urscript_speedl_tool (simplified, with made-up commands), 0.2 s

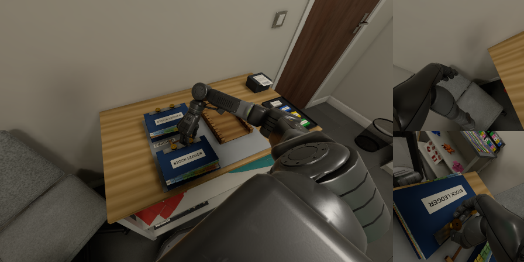R -27 580 429, 0 100 0, -61 0 -79, 25, tips 15 27 123, 24 69 126, 6 66 124, -10 43 56, -22 42 51. L -465 222 235, 0 100 0, 62 0 -79, 96, tips 15 12 123, 21 -106 124, 4 -106 125, -13 -107 122, -28 -104 102. Base. Head -38 50. Camera 663, 0 77 64, 100 0 0

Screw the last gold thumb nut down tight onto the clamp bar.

right: speedl(in_tool([-0.004, 0.000, -0.001, -0.02, -0.01, -1.80]), a=5)
right: rq_move(187)
right: set_thumb([0.000, -0.008, 0.003])
right: set_index([0.000, 0.000, 0.000])
right: set_middle([-0.001, 0.008, 0.000])
right: set_ring([0.000, -0.008, 0.025])
right: set_little([0.000, -0.003, 0.019])
left: speedl(in_tool([0.000, 0.000, 0.000, 0.00, 0.00, 0.00]), a=5)
left: rq_move(0)
left: set_thumb([0.000, 0.000, 0.000])
left: set_index([0.000, 0.000, 0.000])
left: set_middle([0.000, 0.000, 0.000])
left: set_ring([0.000, 0.000, 0.000])
left: set_little([0.000, 0.000, 0.000])
set_base([0.000, 0.000, 0.00])
set_head([0.00, 0.00])
